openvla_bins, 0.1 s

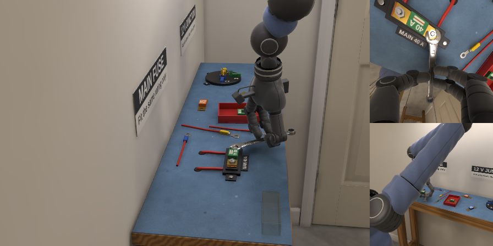R 197 37 1086, 8 81 58, -30 -54 79, 5, tips 0 -13 159, 15 14 161, -15 14 161. Camera 550, -3 -90 -44

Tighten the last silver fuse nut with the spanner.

128 128 128 128 128 128 0 128 128 128 128 128 128 128 128 128
